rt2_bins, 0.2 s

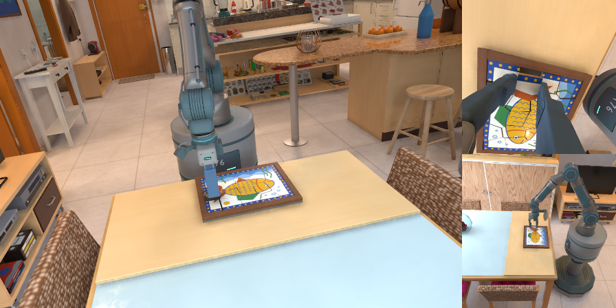R 470 -69 804, -10 2 -99, -99 4 10, 40. Base. Camera 1309 -118 1295, -89 12 -43, 19 98 -11

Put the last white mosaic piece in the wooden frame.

0 127 124 127 127 127 130 156 128 128 128
